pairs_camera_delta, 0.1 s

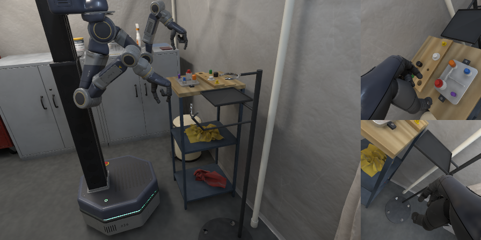R -78 -90 979, 4 89 45, 95 -17 25, 14, tips 15 27 124, 15 68 126, 6 44 74, -10 40 66, -22 39 59. L -4 -414 1237, 4 89 45, -98 -4 17, 28, tips 15 -17 125, 15 -77 125, 6 -43 74, -10 -41 66, -21 -39 60. Base. Camera 1231, -4 -89 -45

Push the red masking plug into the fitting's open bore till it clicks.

done
